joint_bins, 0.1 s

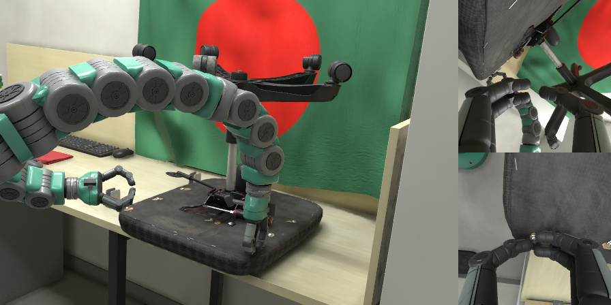R joints 21 20 9 12 -9 24 -36, 653 -591 67, 0 1 -100, 100 5 0, 1, tips 0 -11 129, 12 9 131, -12 6 129. L joints -9 17 -30 29 6 -30 -100, 680 -235 152, 58 -82 1, 58 42 70, 11, tips 0 15 130, 12 -13 131, -12 -14 131. Camera -406 -931 591, 90 36 -25, 38 -92 7

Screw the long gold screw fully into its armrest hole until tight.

126 128 130 128 126 128 172 0 128 128 128 128 128 128 128 128 128 128 128 128 128 128 128 128 22 128 128 128 128 128 128 128 128 128
